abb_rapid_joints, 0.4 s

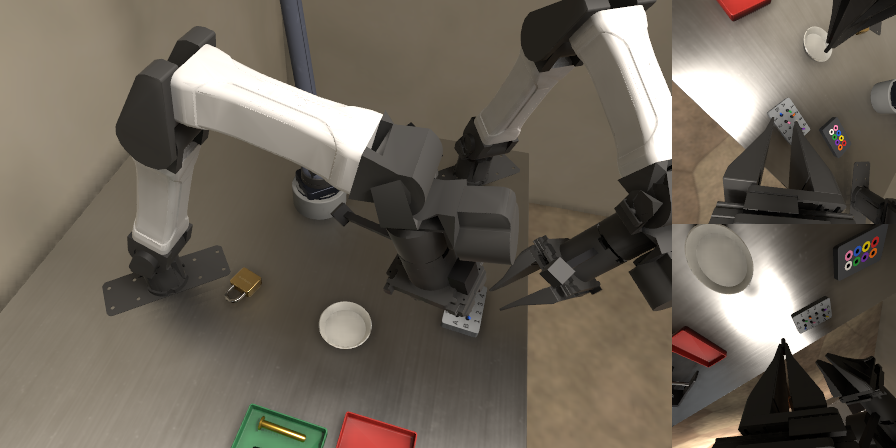R joints 44 20 80 62 80 15, 315 5 124, 9 33 -94, -53 82 23, 4. L joints 9 20 98 73 56 98, 359 119 102, -24 -53 -81, -96 4 26, 26. Camera 588 -235 663, -59 27 -76, 42 91 0
T_ROB_R: MoveAbsJ [44.2,20.3,80.4,61.7,80.1,14.5], vmax, fine, tool0;
T_ROB_R: g_MoveTo 4.5;
T_ROB_L: MoveAbsJ [8.9,19.9,98.4,72.6,55.7,97.6], vmax, fine, tool0;
T_ROB_L: g_MoveTo 25.8;

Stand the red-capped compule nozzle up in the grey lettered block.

T_ROB_R: MoveAbsJ [54.6,32.9,62.5,68.7,87.7,-10.7], vmax, fine, tool0;
T_ROB_R: g_MoveTo 0.0;
T_ROB_L: MoveAbsJ [-1.9,13.6,98.4,72.9,69.6,98.7], vmax, fine, tool0;
